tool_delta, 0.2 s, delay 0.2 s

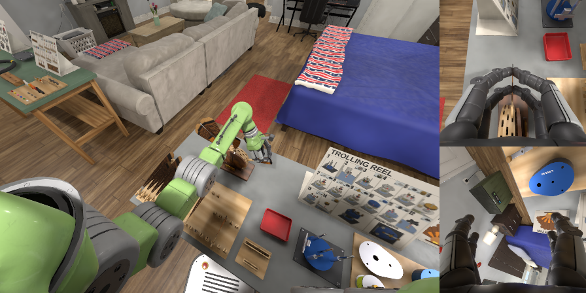R 771 529 -88, 64 77 -2, -50 44 75, 126, tips 18 -74 147, 18 74 147, -18 74 147, -18 -74 147. L 205 637 425, 49 83 -28, -51 1 -86, 0, tips 18 5 145, 18 -6 146, -18 -6 145, -18 5 145. Base. Head 12 52. Camera 805, 0 79 62, 100 0 0

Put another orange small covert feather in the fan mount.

R500500500t500500500i500500500m500500500r500500500 L495501501500500499500t500470478i500544461m500542465r500458465 B500500500 E500500
